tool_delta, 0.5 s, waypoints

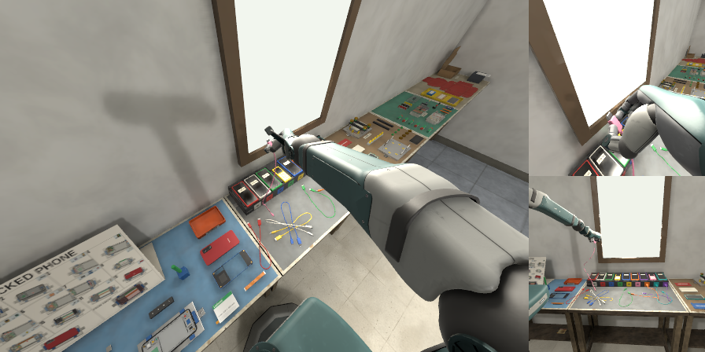R 19 412 487, -61 71 36, 50 -1 87, 6, tips 19 30 106, 19 56 107, 6 45 62. Base. Head 52 50. Camera 825, 0 77 64, 100 0 0

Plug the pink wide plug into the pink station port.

R522501433497500502494t499503498i502491494m500500499 B500500500
